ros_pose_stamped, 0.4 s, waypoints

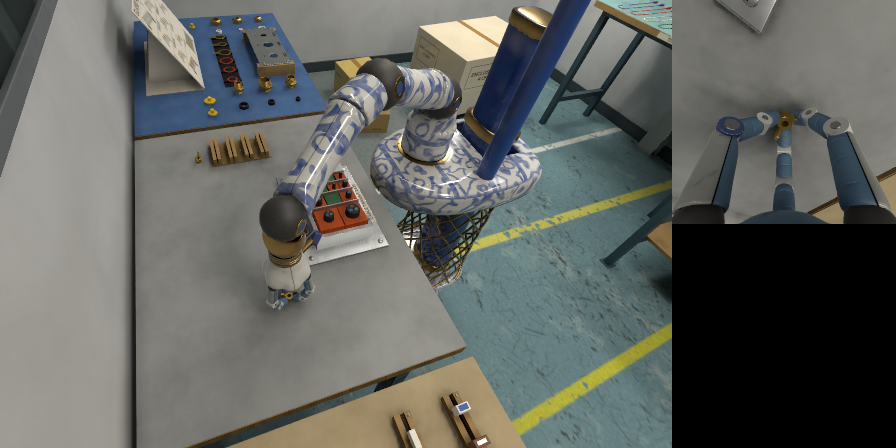R 569 348 15, 0 0 -100, -8 100 0, 13, tips 0 -14 146, 13 8 146, -12 7 146. Base. Camera 641 720 705, -26 -59 -77, -94 33 7
pose: {position: {x: 0.5689, y: 0.3483, z: 0.0146}, orientation: {x: -0.041, y: 0.999, z: 0.001, w: 0.001}}
gripper: {position: 0.0126}
thumb: {thumb_x: 0.0000, thumb_y: -0.0139, thumb_z: 0.1464}
index: {index_x: 0.0130, index_y: 0.0080, index_z: 0.1463}
middle: {middle_x: -0.0117, middle_y: 0.0071, middle_z: 0.1460}
base: {forward: 0.0000, left: 0.0000, turn_left: 0.000}

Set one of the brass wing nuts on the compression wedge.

pose: {position: {x: 0.5691, y: 0.3486, z: 0.0402}, orientation: {x: -0.039, y: 0.999, z: 0.001, w: 0.001}}
gripper: {position: 0.0000}
thumb: {thumb_x: 0.0000, thumb_y: -0.0040, thumb_z: 0.1413}
index: {index_x: 0.0016, index_y: 0.0007, index_z: 0.1396}
middle: {middle_x: -0.0013, middle_y: 0.0006, middle_z: 0.1397}
